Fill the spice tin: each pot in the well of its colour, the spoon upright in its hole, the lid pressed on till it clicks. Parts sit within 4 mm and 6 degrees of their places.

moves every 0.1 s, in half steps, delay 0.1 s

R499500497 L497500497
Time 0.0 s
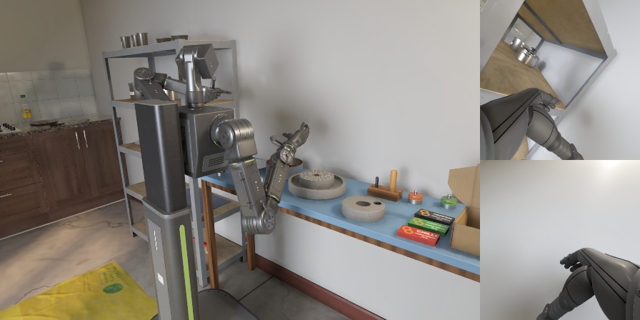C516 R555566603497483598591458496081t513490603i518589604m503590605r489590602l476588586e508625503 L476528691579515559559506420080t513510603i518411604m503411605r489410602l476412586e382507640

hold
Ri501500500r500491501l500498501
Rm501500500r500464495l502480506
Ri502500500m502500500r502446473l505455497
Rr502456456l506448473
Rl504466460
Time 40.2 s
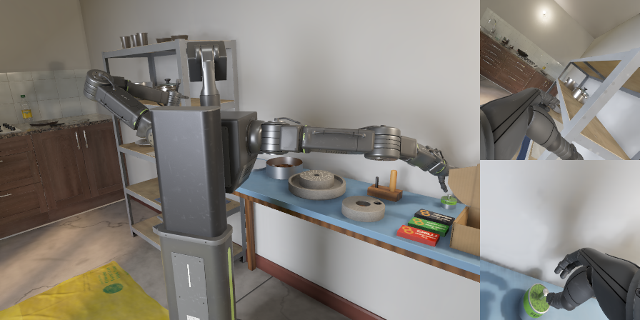C516 R689613534531594511589467532033t512517605i520562605m505562605r492534556l482532549e598554477 L422528645540515590591506459080t513510603i518411604m503411605r489410602l476412586e365508555

hold
hold
R494500498
hold
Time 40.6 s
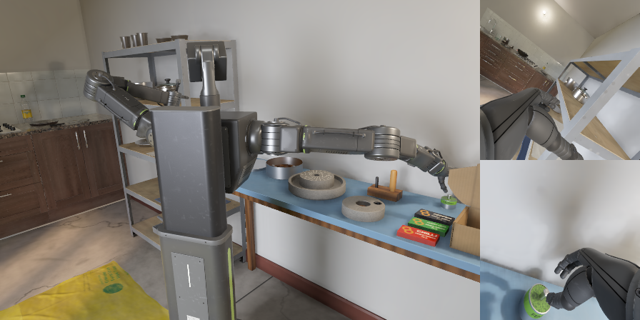C516 R689614534532594511589466531033t512517605i520562605m505562605r492534556l482532549e598554478 L422528645540515590591506459080t513510603i518411604m503411605r489410602l476412586e365508555

R494508498t500506500i500496500m500495500
R496520499
R496534499t500506500i500496500m501495500
R496542499t500505500i500496500m501495500
R496542501t500505500i500496500m500495500
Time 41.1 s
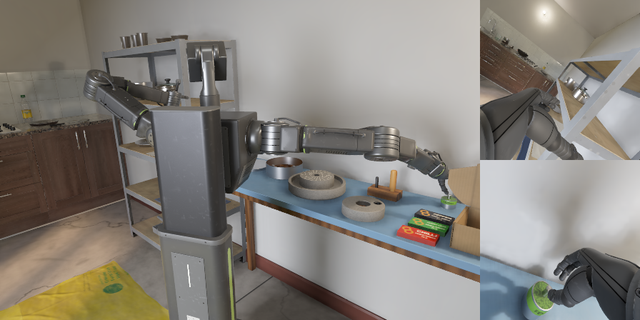C516 R690617534532594511589466531022t512523605i520558605m505557605r492534556l482532549e598555479 L422528645540515590591506459080t513510603i518411604m503411605r489410602l476412586e365508555

R494534500t500505500i500496500m500495500
R494522498t500505500i500496500m500495500
Rt500505500i500496500m500495500
Rt500504500i500496500m500499500
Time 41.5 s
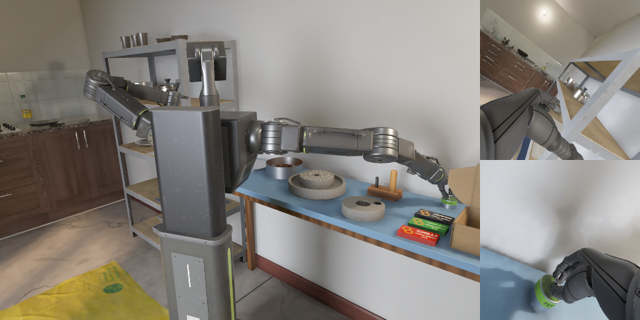C516 R689621534532594511589466531010t513530604i520553605m506552606r492534556l482532549e598556481 L422528645540515590591506459080t513510603i518411604m503411605r489410602l476412586e365508555

Rt500498500i500496500
Rt500501499i499499499m500496498
Rt501505498i499498499m500493497r500500499l501501499
Rt501509497i499496498m499492497r500500497l501500498
hold
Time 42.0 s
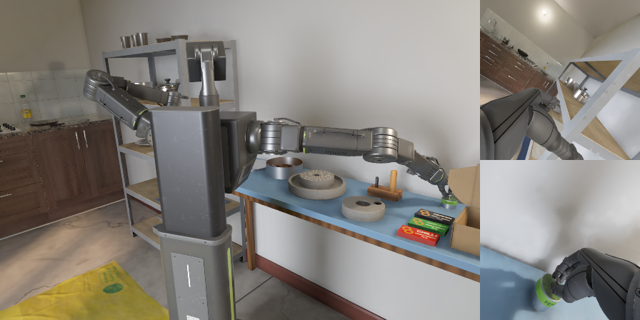C516 R689622534532594511589466531007t513532603i520551605m506552605r492534555l482533549e599557482 L422528645540515590591506459080t513510603i518411604m503411605r489410602l476412586e365508556

Rl500500498
R496502499r500500498l500500498
R496490501499498502500
R492474504r500500498l501501498
R482446509500492500500
R466414516500486500500m500495498r500500498l500501498
